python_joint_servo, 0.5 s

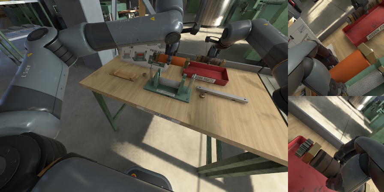R joints 89 41 -64 32 -109 60 -160, 819 -223 120, 8 -1 -100, 99 -15 8, 32, tips 17 23 124, 26 72 124, 6 71 125, -15 71 121. L joints 95 55 -67 107 74 -81 65, 605 19 195, 0 0 -100, -99 17 0, 32, tips 17 -21 123, 26 -69 125, 6 -69 125, -15 -70 121. Torso joints 528. Base. Camera 130 20 422, 65 19 -74, 27 -96 0
right.servo_j([1.550, 0.716, -1.121, 0.563, -1.895, 1.054, -2.789])
right.gripper.move(0.032)
right.move_thumb(0.017, 0.023, 0.124)
right.move_index(0.026, 0.072, 0.124)
right.move_middle(0.006, 0.071, 0.125)
right.move_ring(-0.015, 0.071, 0.121)
left.servo_j([1.653, 0.954, -1.173, 1.872, 1.284, -1.405, 1.141])
left.gripper.move(0.032)
left.move_thumb(0.017, -0.021, 0.123)
left.move_index(0.026, -0.069, 0.125)
left.move_middle(0.006, -0.069, 0.125)
left.move_ring(-0.015, -0.070, 0.121)
torso.move(0.528)
base.move(0.000, 0.000, 0.000)

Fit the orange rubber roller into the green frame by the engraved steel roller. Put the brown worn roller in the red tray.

right.servo_j([1.498, 0.709, -1.128, 0.561, -1.904, 0.982, -2.783])
right.gripper.move(0.017)
right.move_thumb(0.020, 0.061, 0.109)
right.move_index(0.024, 0.052, 0.118)
right.move_middle(0.006, 0.058, 0.121)
right.move_ring(-0.015, 0.064, 0.119)
left.servo_j([1.619, 0.924, -1.218, 1.911, 1.213, -1.380, 1.220])
left.gripper.move(0.017)
left.move_thumb(0.021, -0.054, 0.112)
left.move_index(0.025, -0.050, 0.119)
left.move_middle(0.006, -0.057, 0.120)
left.move_ring(-0.015, -0.065, 0.120)
torso.move(0.530)
